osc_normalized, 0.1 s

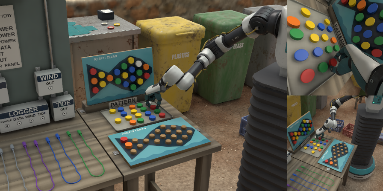R 293 -573 20, -13 -5 -99, 36 -93 0, 15, tips 15 26 125, 15 68 126, 6 43 74, -10 40 66, -22 39 60. Base. Camera 1484 490 850, -65 -62 -44, -69 72 1

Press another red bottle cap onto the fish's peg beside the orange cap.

[0.010, 0.005, 0.050, 0.000, 0.000, 0.000, 1.00, 0.003, 0.045, -0.015, 0.006, -0.043, -0.015, 0.000, 0.000, -0.006, 0.000, 0.000, -0.010, 0.003, 0.000, -0.007, 0.000, 0.000, 0.000]
